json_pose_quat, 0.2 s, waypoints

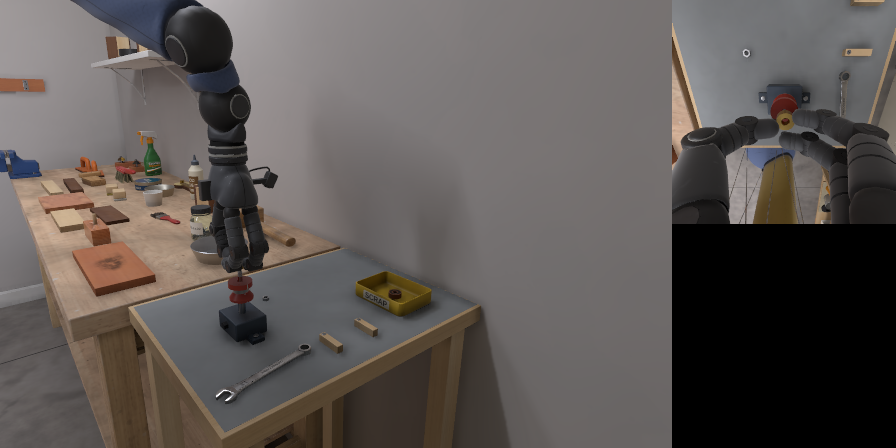R 532 -531 124, 0 0 -100, -61 -79 0, 7, tips 0 -17 159, 15 19 161, -15 5 158. Base. Camera -61 -886 405, 92 27 -29, 29 -96 1
{"arm": {"position": [0.532, -0.531, 0.124], "rotation": [0.000, -0.946, 0.323, -0.001], "gripper": 0.007, "thumb": [0.000, -0.017, 0.159], "index": [0.015, 0.019, 0.161], "middle": [-0.015, 0.005, 0.158]}, "base": [0.000, 0.000, 0.000]}

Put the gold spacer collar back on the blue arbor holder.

{"arm": {"position": [0.530, -0.530, 0.123], "rotation": [0.000, -0.946, 0.324, 0.003], "gripper": 0.000, "thumb": [0.000, -0.012, 0.155], "index": [0.015, 0.011, 0.157]}}
